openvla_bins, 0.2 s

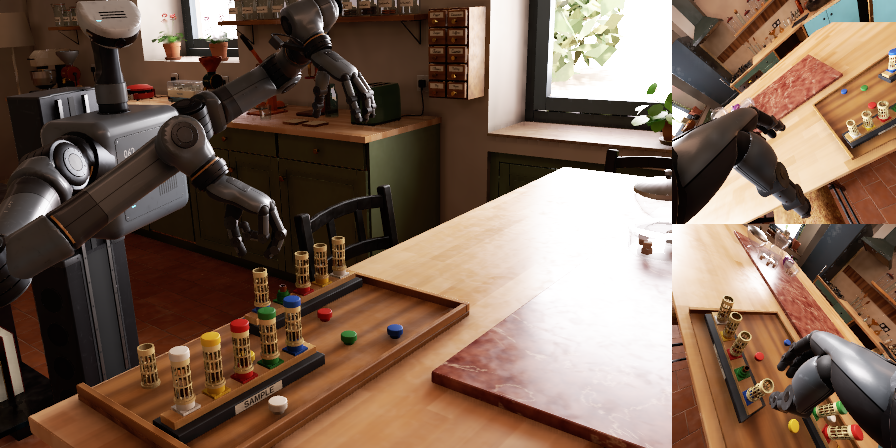R -139 42 1182, 5 95 30, 99 -1 -13, 32, tips 17 22 124, 26 72 124, 6 71 125, -13 40 67. L 5 -234 1458, 5 95 30, -80 -14 58, 96, tips 17 13 122, 29 -106 123, 6 -107 125, -18 -107 121. Camera 549, -4 -95 -30

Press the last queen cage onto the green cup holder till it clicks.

104 140 102 128 128 128 86 128 128 128 128 128 128 128 128 128 128 128 128 128 128 128 128 128 128 255 128 128 128 128 128 128 128 128 128 128 128 128
